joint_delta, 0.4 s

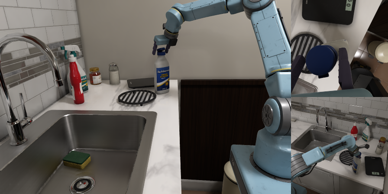R joints 87 35 62 84 -67 63 -159, 452 -476 392, 30 -41 -86, -81 -59 0, 63. Torso joints 494. Base. Camera 377 616 553, 16 -92 -35, -99 -16 -4

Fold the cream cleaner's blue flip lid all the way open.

R552402502652458324721500 B500500500
